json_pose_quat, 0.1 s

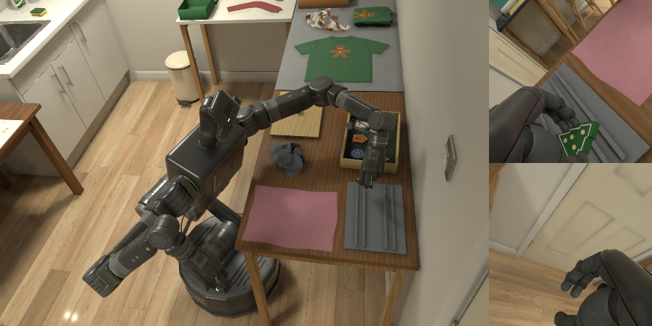R 388 -390 189, 0 0 -100, 100 8 0, 25, tips 15 26 125, 24 67 126, 6 67 125, -10 40 66, -21 39 59. L 589 241 82, 0 0 -100, -18 98 0, 32, tips 15 -22 124, 24 -67 126, 7 -69 125, -10 -41 58, -21 -40 53. Base. Camera 889 -725 1232, -47 52 -72, 82 55 -14
{"right": {"position": [0.388, -0.390, 0.189], "rotation": [0.000, -0.678, -0.735, 0.001], "gripper": 0.025, "thumb": [0.015, 0.026, 0.125], "index": [0.024, 0.067, 0.126], "middle": [0.006, 0.067, 0.125], "ring": [-0.010, 0.040, 0.066], "little": [-0.021, 0.039, 0.059]}, "left": {"position": [0.589, 0.241, 0.082], "rotation": [0.001, 0.092, -0.996, 0.001], "gripper": 0.032, "thumb": [0.015, -0.022, 0.124], "index": [0.024, -0.067, 0.126], "middle": [0.007, -0.069, 0.125], "ring": [-0.010, -0.041, 0.058], "little": [-0.021, -0.040, 0.053]}, "base": [0.000, 0.000, 0.000]}

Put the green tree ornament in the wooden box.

{"right": {"gripper": 0.026, "thumb": [0.015, 0.027, 0.124], "ring": [-0.010, 0.040, 0.065]}, "left": {"position": [0.588, 0.256, 0.082], "rotation": [0.001, 0.227, -0.974, 0.001], "gripper": 0.017, "thumb": [0.017, -0.036, 0.121], "index": [0.023, -0.059, 0.124], "middle": [0.006, -0.063, 0.123], "ring": [-0.010, -0.042, 0.057], "little": [-0.021, -0.041, 0.052]}}
